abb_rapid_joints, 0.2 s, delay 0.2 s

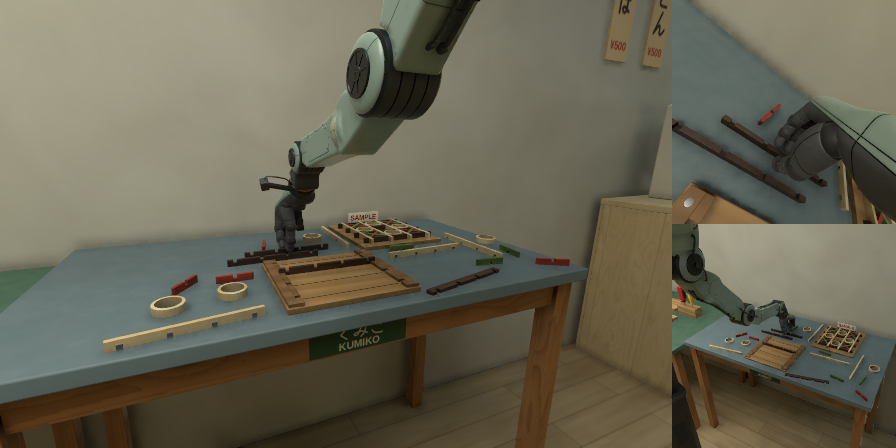R joints -15 36 42 -1 -41 2, 770 200 27, 0 0 -100, 97 23 0, 15, tips 19 39 149, 31 73 150, 8 74 150, -13 49 79. Torso joints 776. Base. Camera -103 214 278, 96 -16 -22, -16 -99 0
MoveAbsJ [-14.9,36.1,41.8,-1.2,-41.1,2.1], vmax, fine, tool0;
g_MoveTo 15.2;
Set_thumb [19.0,39.1,148.7];
Set_index [30.8,73.3,150.2];
Set_middle [8.4,73.6,149.7];
Set_ring [-13.5,48.6,79.3];
Set_torso [776.0];
Set_base [0.0,0.0,0.0];

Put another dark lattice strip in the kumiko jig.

MoveAbsJ [-14.9,36.5,40.2,-1.2,-39.9,2.1], vmax, fine, tool0;
g_MoveTo 15.4;
Set_thumb [19.0,39.3,148.7];
Set_index [30.9,73.2,149.5];
Set_middle [7.7,73.6,149.6];
Set_ring [-13.5,48.7,79.2];
